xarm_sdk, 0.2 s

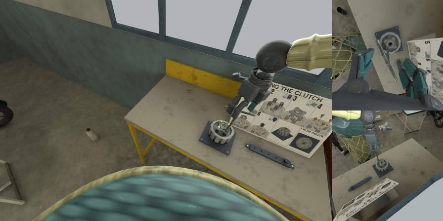R 538 -230 286, 1 0 -100, 58 -81 1, 76. Base. Camera 125 12 728, 63 10 -77, 16 -99 0
arm.set_servo_cartesian([538.2, -230.0, 285.8, 179.6, -0.3, 35.4])
arm.set_gripper_position(574)
base.move(0.0, 0.0, 0.0)

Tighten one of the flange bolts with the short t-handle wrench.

arm.set_servo_cartesian([538.6, -230.9, 282.4, 179.7, -0.3, 16.4])
arm.set_gripper_position(272)
